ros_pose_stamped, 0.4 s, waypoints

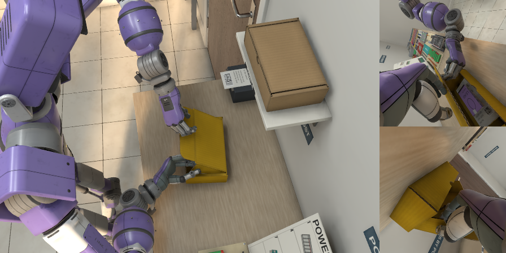R 410 -74 101, 98 -14 12, 15 99 -7, 0, tips 17 41 123, 21 56 125, 4 55 125, -12 54 120. L 402 50 186, 54 0 -84, 19 97 12, 30, tips 15 -24 125, 21 -68 125, 4 -70 125, -13 -70 122. Base. Camera 323 -522 1214, 7 47 -88, 98 -18 -2
right_pose: {position: {x: 0.4104, y: -0.0741, z: 0.1009}, orientation: {x: 0.024, y: 0.663, z: -0.082, w: 0.743}}
right_gripper: {position: 0.0000}
right_thumb: {thumb_x: 0.0171, thumb_y: 0.0408, thumb_z: 0.1227}
right_index: {index_x: 0.0205, index_y: 0.0563, index_z: 0.1251}
right_middle: {middle_x: 0.0045, middle_y: 0.0552, middle_z: 0.1246}
right_ring: {ring_x: -0.0115, ring_y: 0.0544, ring_z: 0.1197}
left_pose: {position: {x: 0.4018, y: 0.0496, z: 0.1857}, orientation: {x: 0.110, y: 0.953, z: 0.032, w: 0.282}}
left_gripper: {position: 0.0298}
left_thumb: {thumb_x: 0.0147, thumb_y: -0.0240, thumb_z: 0.1247}
left_index: {index_x: 0.0206, index_y: -0.0678, index_z: 0.1251}
left_middle: {middle_x: 0.0035, middle_y: -0.0698, middle_z: 0.1255}
left_ring: {ring_x: -0.0130, ring_y: -0.0703, ring_z: 0.1216}
base: {forward: 0.0000, left: 0.0000, turn_left: 0.000}

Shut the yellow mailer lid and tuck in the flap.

right_pose: {position: {x: 0.4112, y: -0.0740, z: 0.1018}, orientation: {x: 0.025, y: 0.663, z: -0.082, w: 0.744}}
right_gripper: {position: 0.0140}
right_thumb: {thumb_x: 0.0158, thumb_y: 0.0310, thumb_z: 0.1230}
right_index: {index_x: 0.0210, index_y: 0.0636, index_z: 0.1250}
right_middle: {middle_x: 0.0044, middle_y: 0.0632, middle_z: 0.1246}
right_ring: {ring_x: -0.0115, ring_y: 0.0637, ring_z: 0.1207}
left_pose: {position: {x: 0.4011, y: 0.0496, z: 0.1840}, orientation: {x: 0.110, y: 0.953, z: 0.032, w: 0.280}}
left_gripper: {position: 0.0312}
left_thumb: {thumb_x: 0.0148, thumb_y: -0.0239, thumb_z: 0.1247}
left_index: {index_x: 0.0213, index_y: -0.0698, index_z: 0.1257}
left_middle: {middle_x: 0.0035, middle_y: -0.0698, middle_z: 0.1254}
